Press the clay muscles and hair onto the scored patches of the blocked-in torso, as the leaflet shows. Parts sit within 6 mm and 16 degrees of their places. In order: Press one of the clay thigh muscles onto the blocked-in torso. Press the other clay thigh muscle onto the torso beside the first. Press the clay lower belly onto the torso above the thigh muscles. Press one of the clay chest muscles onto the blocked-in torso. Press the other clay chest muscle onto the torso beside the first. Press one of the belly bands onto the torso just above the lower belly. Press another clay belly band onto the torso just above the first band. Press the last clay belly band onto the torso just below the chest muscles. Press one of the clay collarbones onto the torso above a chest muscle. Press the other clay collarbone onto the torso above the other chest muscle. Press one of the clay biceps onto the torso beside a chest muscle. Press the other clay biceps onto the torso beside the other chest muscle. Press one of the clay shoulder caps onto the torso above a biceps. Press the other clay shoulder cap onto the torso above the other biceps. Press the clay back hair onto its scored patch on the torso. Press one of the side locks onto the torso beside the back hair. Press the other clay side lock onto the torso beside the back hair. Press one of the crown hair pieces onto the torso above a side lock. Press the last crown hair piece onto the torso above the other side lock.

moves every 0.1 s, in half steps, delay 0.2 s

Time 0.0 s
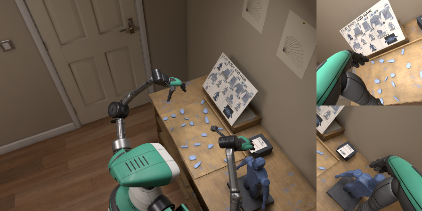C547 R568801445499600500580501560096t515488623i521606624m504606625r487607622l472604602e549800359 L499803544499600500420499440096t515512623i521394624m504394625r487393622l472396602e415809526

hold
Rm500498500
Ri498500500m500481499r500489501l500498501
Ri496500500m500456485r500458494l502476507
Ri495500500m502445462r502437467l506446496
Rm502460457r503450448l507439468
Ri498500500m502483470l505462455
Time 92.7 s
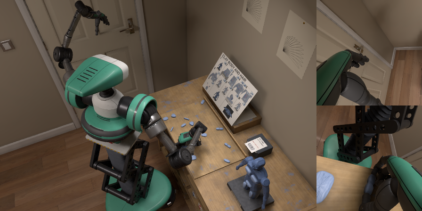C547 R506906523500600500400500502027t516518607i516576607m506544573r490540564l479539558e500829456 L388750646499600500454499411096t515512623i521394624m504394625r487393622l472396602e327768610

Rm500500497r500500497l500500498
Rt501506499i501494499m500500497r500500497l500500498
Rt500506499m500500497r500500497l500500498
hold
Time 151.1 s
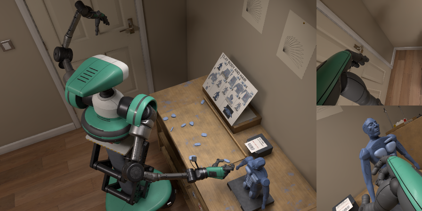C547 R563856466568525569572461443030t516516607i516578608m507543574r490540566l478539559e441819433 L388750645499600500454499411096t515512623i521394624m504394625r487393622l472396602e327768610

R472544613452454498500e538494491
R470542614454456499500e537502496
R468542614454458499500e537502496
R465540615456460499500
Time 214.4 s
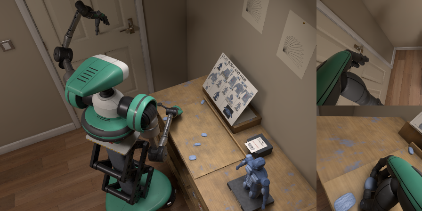C547 R488903591478597513553501585015t517526607i517567607m507545563r490543556l478541551e468855481 L388750646499600500454499411096t515512623i521394624m504394625r487393622l472396602e327768610

R567442459507504512500r500499502l501499502
R578434450508506515500i501497499
R576432443512508514500t500503499i501496499
R565436442514508515500i501495499m500500499l500501499
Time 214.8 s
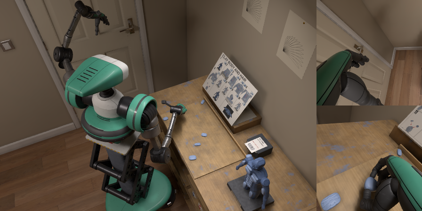C547 R497893586474595516555501584015t517526607i517568607m507545565r490542558l478541552e473853476 L388750646499600500454499411096t515512623i521394624m504394625r487393622l472396602e327768610

R552450453513506512500t500504498i500495498m500500498r500501499
R540464466508504509500t500505498i500495498r500501498
R522482482t500506498i501494498l500500499
Rt500504499i501496499m500500499
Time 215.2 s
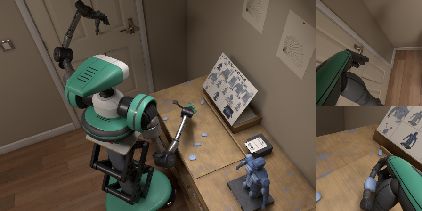C547 R510880576466590527559499580015t517526607i517567607m507545565r490542558l478541552e478848466 L388750646499600500454499411096t515512623i521394624m504394625r487393622l472396602e327768610

Rt500502499i500498499m499500500
R500500500m500500502r500500501l501500501
Rr500499502
Rm500499502l501499502 B498496496
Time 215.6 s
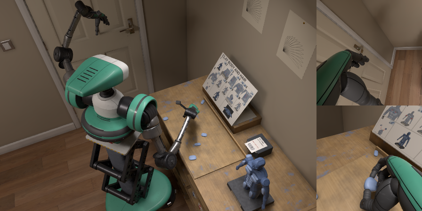C547 R513878573465589528560499580015t517526607i517567607m506545563r490543556l478541552e480847465 L388750646499600500454499411096t515512623i521394624m504394625r487393622l472396602e327768610

B495488489
B492479480
B489472473
B486466466
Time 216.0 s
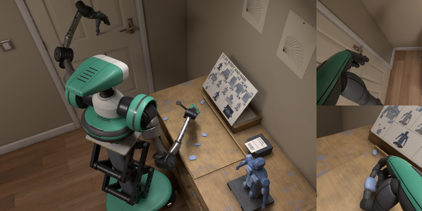C547 R515878571465590528561499579014t517526606i517568607m506544566r490542559l479540553e480847462 L390751645500600499453499412096t515512623i521394624m504394625r487393622l472396602e330768609

B483460461
B481457457
B480455455
B481454455
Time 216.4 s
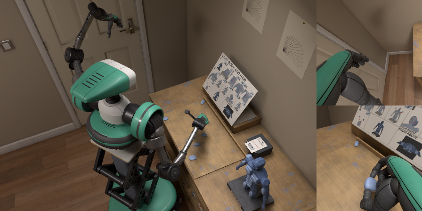C547 R530878549468589531568499573014t517526606i517568607m506544566r490541559l479540553e484847444 L413750634499600500445499417096t515512623i521394624m504394625r487393622l472396602e348768604

B481455456
B482458459
B484463463
B487468469
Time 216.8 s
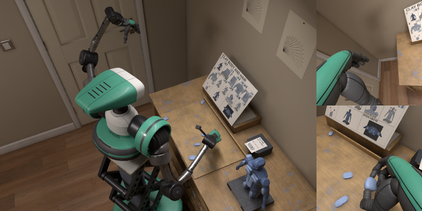C547 R545878517472589535577499564014t517526606i517568607m506544566r490541559l479540553e487847419 L440750616499600500435499424096t515512623i521394624m504394625r487393622l472396602e373768595

B490476476
B494484484
B498493492
hold
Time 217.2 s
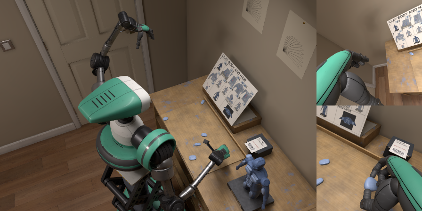C547 R554878492475589538582499557014t517526606i517568607m506544566r490541559l479540553e487847401 L459750601499600500428499430096t515512623i521394624m504394625r487393622l472396602e389768587

R498498506
hold
hold
hold
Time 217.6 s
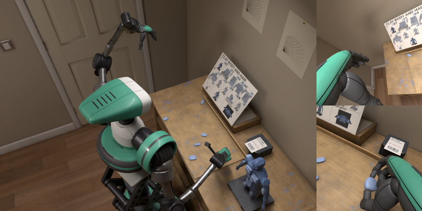C547 R555878490476589538583499556014t517526606i517568607m506544566r490541559l479540553e487847398 L461750600499600500427499432096t515512623i521394624m504394625r487393622l472396602e392768586

hold
hold
hold
R509490478508506500500
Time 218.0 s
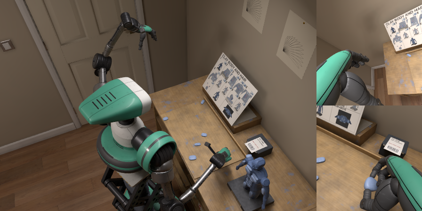C547 R555878489476589538583499556014t517526606i517568607m506544566r490541559l479540553e487847398 L461750599499600500427499432096t515512623i521394624m504394625r487393622l472396602e392768586

R519480449516512501500
R521472417525516501500
R516470398531514501500
R509464386535510502500i501496498e430474462
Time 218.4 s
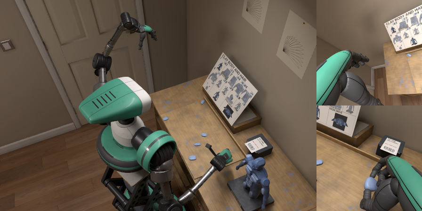C547 R557876485477587544585496552014t517526606i517568607m506544566r490541559l479540553e484846396 L461750600499600500427499432096t515512623i521394624m504394625r487393622l472396602e392768586

R506460385535506502500t500503499i501495498e438478477
R505452387532504503500m500501499r499501499l500501499e454484486
R510444390530502505500t501504499i501495498m500501498r499501498l500501498
R519436397525500506500t501505499i501494498m500501498
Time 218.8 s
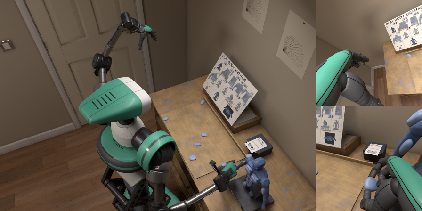C547 R560868464481574564589486543014t517526606i517567607m506544566r490541559l479540554e471841389 L461750599499600500427499432096t515512623i521394624m504394625r487393622l472396602e392768586

R525430403524500505500m500500498r500501498
R535426410521500506500t500506498i501493498
R544424415519500508500t500507498m500500499
R555424423514500508500
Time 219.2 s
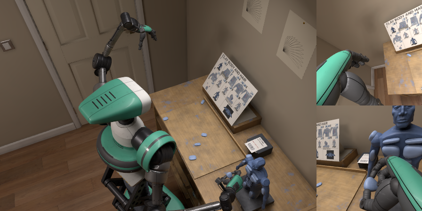C547 R563855443480561577591481538015t518526607i518567607m506545564r490543557l478541552e469839386 L461750599499600500427499431096t515512623i521394624m504394625r487393622l472396602e392768586

R562426427512500508500
R571432432510502509500
R582436437507504511500t500505498i500496498l500501499e587456476
R593446447502504513500i500495498e596444479
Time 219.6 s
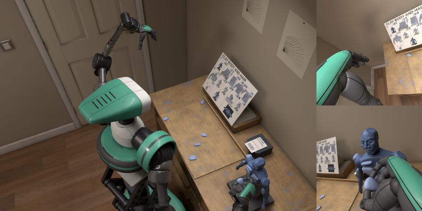C547 R574839427478551583592482536015t517526607i518566607m506545563r490543556l478541551e481835382 L461750599499600500427499432096t515512623i521394624m504394625r487393622l472396602e392768586

R599456455500504515500t500506498i501494498e605436486
R600480474498502520500t500507497
R590504492495502524500
R562522510492502519500
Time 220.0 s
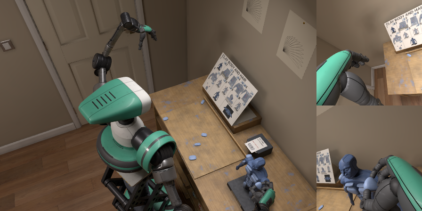C547 R592828415475546585594489533015t517526607i517567607m506545563r490543556l478542551e501824378 L461750599499600500427499431096t515512623i521394624m504394625r487393622l472396602e391768586

R529532521492502512500i501493497
R507526519
Rt501505498i501494497
Rt501503499i501496499l500499501
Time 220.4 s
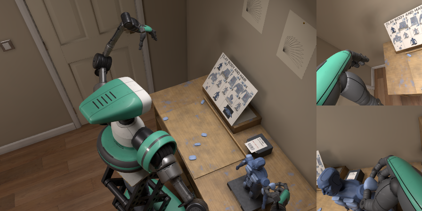C547 R605830416469545584594503533015t517526607i517567607m506545563r490543556l478542551e515815380 L461750600499600500427499431096t515512623i521394624m504394625r487393622l472396602e392768586

Rt500503499m500500502r500499501
Ri501497499r500499502l501499502
Rm500499503r500499503l501499502
R498504506
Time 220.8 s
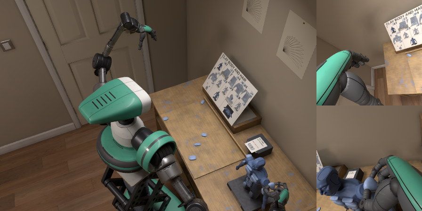C547 R605832417469545584594504533015t518526607i518567608m506545563r490543556l478541551e515816381 L461750599499600500427499431096t515512623i521394624m504394625r487393622l472396602e392768586

R496512513502500501500
R494518519
R494520521502498501500
R494520519
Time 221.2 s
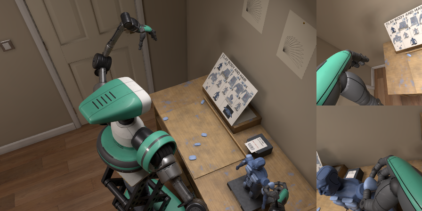C547 R605833418469545584594504533014t517526607i518567608m506544566r490542559l478540553e515817381 L461750599499600500427499431096t515512623i521394624m504394625r487393622l472396602e392768586

R492516519
R493514517
R493516517
R494512513
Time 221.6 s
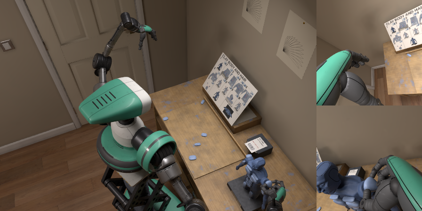C547 R604837422468544584594504534014t517526607i518567608m506544566r490542559l478540553e514819382 L461750599499600500427499431096t515512623i521394624m504394625r487393622l472396602e392768586

hold
Ri500495498
Rr500500499
Rt500504499i500494498m500501498r500501498l500501499
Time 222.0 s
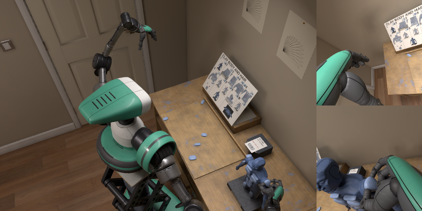C547 R603839424469544584594503533014t517526606i518568607m506544566r490542559l478540553e512821382 L461750599499600500427499432096t515512623i521394624m504394625r487393622l472396602e392768586

R498506506t500505499i501493498
R498508506t500506499m500501498r500501498l500501498
Rm500500498
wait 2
R499506504t500503500i500496499
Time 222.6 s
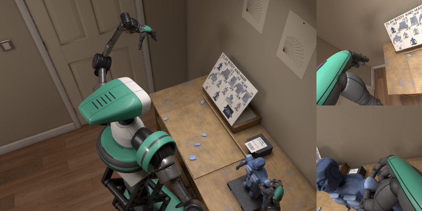C547 R603839424469544584594503533015t517526606i517567607m506545563r490543556l478542551e512821382 L461750599499600500427499432096t515512623i521394624m504394625r487393622l472396602e392768586

R499504502t500501500i500499500m500500501
Rt500499500i500501500
Rt500498500i500502500
R499502502t500497501i500502500
R499502502t499496501i499503500
Rt499495501i499504500
Ri500502500
hold
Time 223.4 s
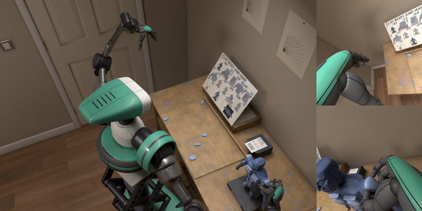C547 R603839424468544584594504534018t518524606i517570607m506545564r490543556l478542551e513821382 L461750599499600500427499431096t515512623i521394624m504394625r487393622l472396602e392768586

Rt499497501
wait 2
R502496494
R503490489
R506478479t499500500m500500502r500499502l500499501e508482494
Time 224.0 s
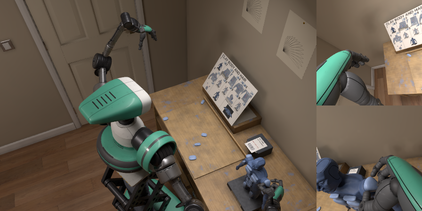C547 R603839424468544584594504534022t517521606i517572607m506545564r490543556l478542551e513821382 L461750599499600500427499431096t515512623i521394624m504394625r487393622l472396602e392768586

R504472472500498500500t499498500i499503500m500499505r500500504l500499504e509478492
R486466469501492498500t500498500m500499507r500499504l500499503e503480489
R460464473499484496500m500499507r500497504l501499505
R426472488498474491500m500500505r500498504
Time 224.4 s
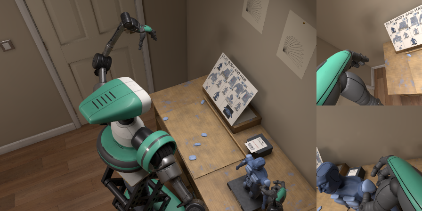C547 R604835420468544584594504534025t516519606i516574607m506544567r490542559l478541554e514818381 L461750599499600500427499431096t515512623i521394624m504394625r487393622l472396602e392768586

R400486507499466489500m500500503r500498503l500500503
R386504526501464490500r500500502l500500502
R384518538503464490500r500500502e437536495
R391534551505466491500e439536500
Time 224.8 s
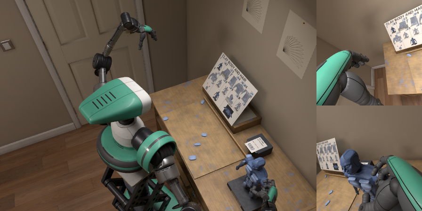C547 R587830418456547576586498551026t516518606i516575607m506543574r490539564l478540558e508819378 L461750599499600500427499431096t515512623i521394624m504394625r487393622l472396602e392768586

R397544563505468491500
R409556575503468489500r500501501l501499501
R421562583503470484500
R435568589502472480500
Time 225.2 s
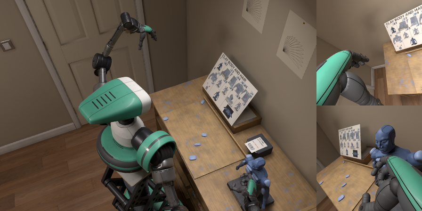C547 R565837429443549566572491569026t516518606i516575607m506543574r490540565l478540559e495827378 L461750599499600500427499431096t515512623i521394624m504394625r487393622l472396602e391768586

R443572591499474477500e479528521
R452574596495476474500e486522519
R456576597494478471500
R459574601491480468500
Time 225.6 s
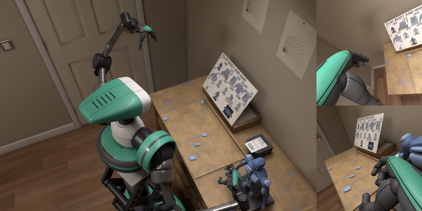C547 R551852446439558554555482582026t516518606i516575607m506543574r490540566l479539560e489834382 L461750599499600500427499431096t515512623i521394624m504394625r487393622l472396602e392768586

R459574601490480464500
R457572602487480461500
R454570603484480457500
R450568602482480457500
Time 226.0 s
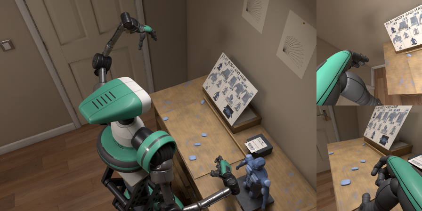C547 R543868466447574541537477590026t516518606i516575607m506543574r490540566l479539560e487839387 L461750599499600500427499431096t515512623i521394624m504394625r487393622l472396602e392768586

R445566600480478454500
R437566598477476451500
R434562593477474451500
R439556578478474456500
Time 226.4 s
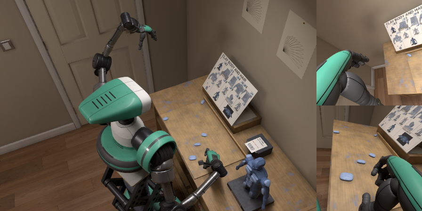C547 R533883486467592522515482597026t516518606i516575607m506543574r490540566l479539560e489842391 L461750599499600500427499431096t515512623i521394624m504394625r487393622l472396602e392768586

R447550559481476461500
R461544540486482471500
R474538525492486479500
R486524512495492488500
